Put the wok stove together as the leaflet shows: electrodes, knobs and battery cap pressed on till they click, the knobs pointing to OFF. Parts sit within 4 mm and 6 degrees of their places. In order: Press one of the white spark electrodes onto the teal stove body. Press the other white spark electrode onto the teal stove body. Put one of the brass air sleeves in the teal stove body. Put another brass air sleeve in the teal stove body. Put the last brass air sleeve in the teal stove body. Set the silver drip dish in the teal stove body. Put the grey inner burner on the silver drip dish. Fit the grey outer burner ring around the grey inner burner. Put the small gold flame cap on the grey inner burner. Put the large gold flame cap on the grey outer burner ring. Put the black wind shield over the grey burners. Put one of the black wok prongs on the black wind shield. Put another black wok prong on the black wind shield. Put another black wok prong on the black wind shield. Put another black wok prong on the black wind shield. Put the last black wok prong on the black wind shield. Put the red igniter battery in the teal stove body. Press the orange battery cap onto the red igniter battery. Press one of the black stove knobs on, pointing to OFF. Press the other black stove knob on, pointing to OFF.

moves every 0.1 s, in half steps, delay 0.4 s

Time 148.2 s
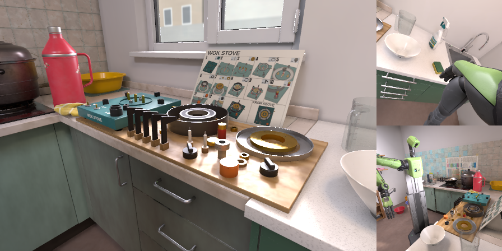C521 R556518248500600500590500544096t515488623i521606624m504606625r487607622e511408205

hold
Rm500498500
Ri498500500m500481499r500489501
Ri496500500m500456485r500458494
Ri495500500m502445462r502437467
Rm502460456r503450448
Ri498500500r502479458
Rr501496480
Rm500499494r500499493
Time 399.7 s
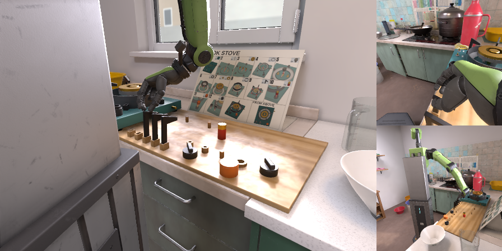C521 R466545409464582455420499560019t515529625i524563625m507564626r490541566e491445386

R500504500t500505500i500494500m500494500
Rt500501500m500498500
Rt500506498i499497499m499497498r500500499
Rt501512496i498496498m499495497r500500497
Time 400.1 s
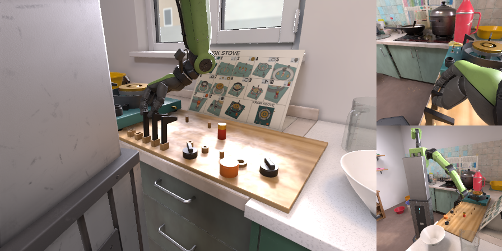C521 R466550409460582458426499567007t515535625i524558626m507558626r490541566e490451383

Rt501517494i498495497m499494496
Rt501515494i498494497r500500497
R499498498502498499500t501515494i499492497m500492496r500500497
R499496496502494499500t501514495
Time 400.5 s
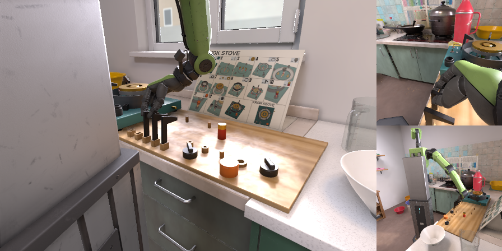C521 R466550409461582459426498567004t515536625i524555626m506555626r490541566e489451383

R499492496504492499500r500500497
R499490496504492501500
R499482496501490502500t502515495m499492497r500501497
R499474498499488502500
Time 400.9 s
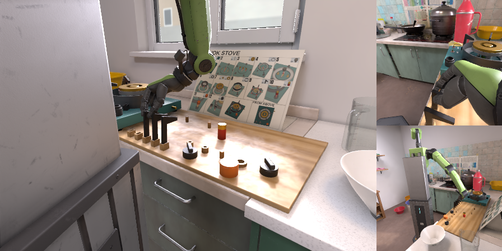C521 R466550409461582459426498567003t515537624i524556625m506556625r490541562e490451383

R499464502497486503500
R499460502495484504500r500501498
R498468501496488501500
R499480498496492501500
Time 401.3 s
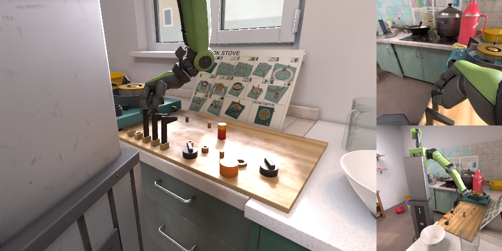C521 R466548408463583458421497562003t515537624i524555625m507555625r490541559e491448384

R499490498
hold
hold
hold
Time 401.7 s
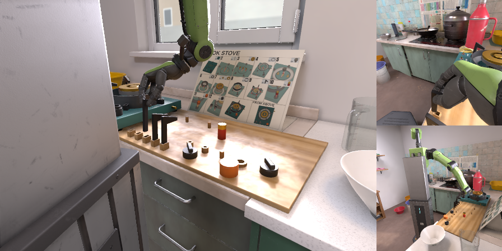C521 R466541408467581452415497553003t515537624i524555625m507555626r490542556e491442389

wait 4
R497500513499504498500
R494500529497508497500
R491500550494516493500
R490500567490522488500
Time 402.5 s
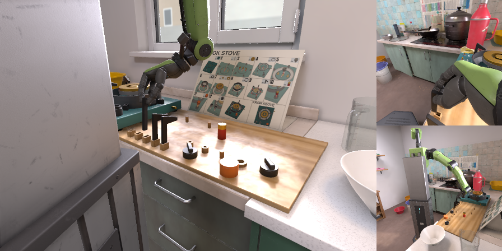C521 R466540408467580450415497552003t515537624i524555625m507555626r490542556e491441389

R487496579488526487500
R484492583487530485500
R487490585489530484500
R487488585491530484500
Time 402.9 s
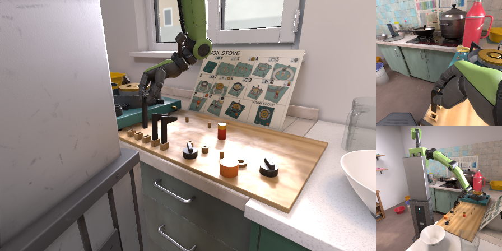C521 R465540414466580450418501557003t515537624i524555625m507555626r490542556e489442391

R486486581492532486500
R487484579492532486500
R489484572494530487500
R491484563495528489500
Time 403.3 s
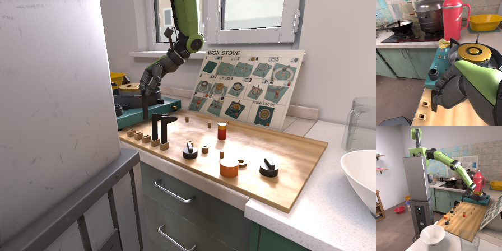C521 R462538432464579450433516572003t515537624i524555625m507555626r490542556e484441398

R494488543498520492500
R495492526498512494500
R499496511
hold
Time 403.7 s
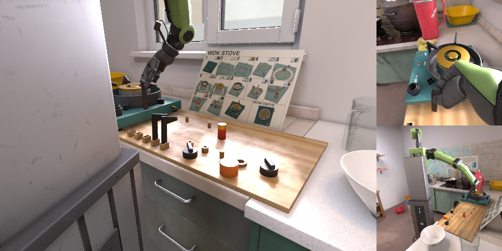C521 R459535449462580454454527585003t515537624i524555625m507555626r490542556e480437405

R500500500
hold
hold
R500498500
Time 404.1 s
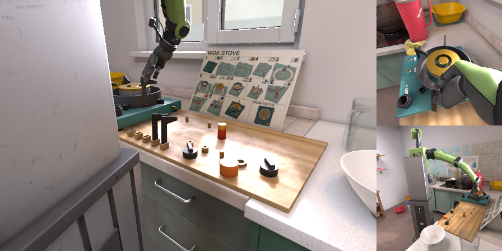C521 R458533456460581456464530588003t515537624i524555625m507555626r490542556e478435408

B502500497
B509500487
B519500473
R498500501 B529499458
R498500501 B538498446
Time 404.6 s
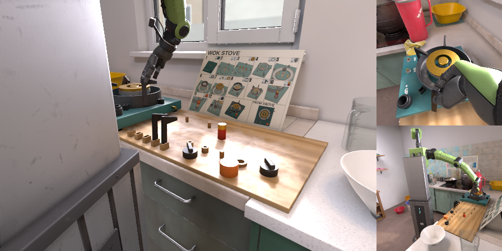C521 R458533456460581457464530588003t515537624i524555625m507555626r490542556e478435408

R500500500500502500500 B544498438
B548497433
B551497428
Rt503515495m499492496r500501500 B552496427
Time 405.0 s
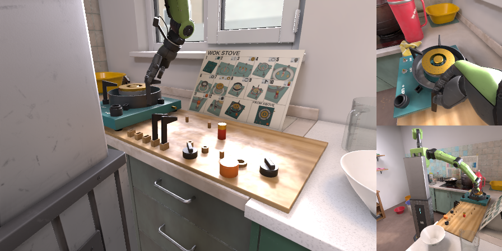C521 R463533456457581460471530591003t515537624i524555625m507555626r490542556e479435407

B550497430
R500500500 B546497436
B541498443
B534498452
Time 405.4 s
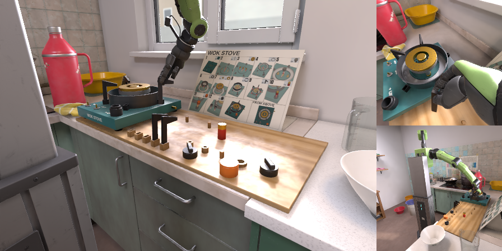C521 R475533455449581470491530595003t515537624i524555625m507555626r490542556e481436403

B526499465
R499498498 B516499479
B507499492
R499498498 B511499495
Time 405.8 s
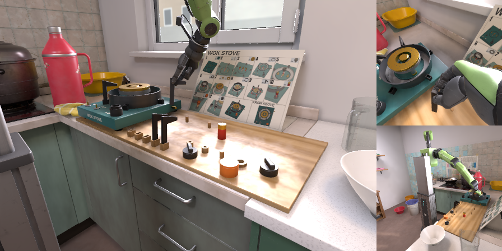C521 R486533452444581480510530595003t516537624i524555625m506555626r490543556e482436399

R499498498 B525499489
B540499483
B549499480
R493498510499498498500 B551499479
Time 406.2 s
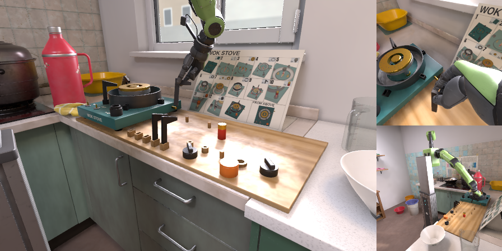C521 R490533450443581484517530594003t516537624i524555625m506555626r490543556e481436398

R499498502 B546499480
R505498495500500500500 B534499485
B518499492
hold
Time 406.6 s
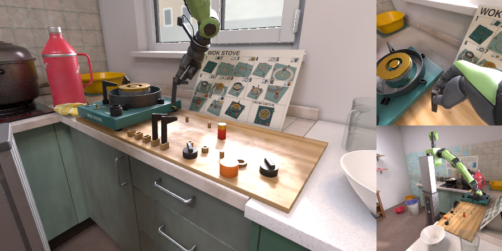C521 R486533457442581487521530593003t516537624i524555625m506555626r490543556e475435405

R502498493
hold
hold
hold
